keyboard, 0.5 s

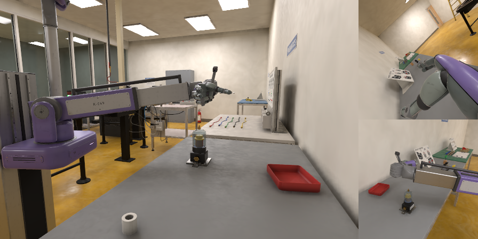R 120 12 720, 41 15 -90, -91 2 -41, 93, tips 15 -10 122, 24 103 119, 6 105 123, -9 31 80, -19 33 74. Base. Camera 312, 0 14 99, 100 1 0

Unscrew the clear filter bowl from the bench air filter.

> d8 r2 w10 k6 q8 l3 x5 thumb 0 6 0 index 1 -4 1 middle 0 -6 0 ring 0 0 -1 little 0 -1 -1
